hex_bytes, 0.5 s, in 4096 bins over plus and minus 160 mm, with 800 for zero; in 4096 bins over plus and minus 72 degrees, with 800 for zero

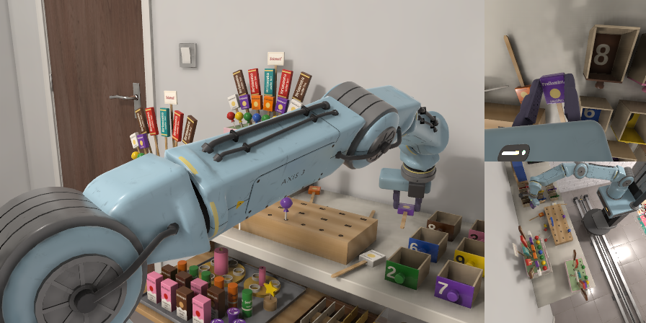R 395 326 890, 17 92 36, 92 -1 -40, 33. Base. Camera 391, 0 25 97, 100 -1 0

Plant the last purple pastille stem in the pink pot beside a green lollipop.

89F7C36D77DA7D77729D1800800800
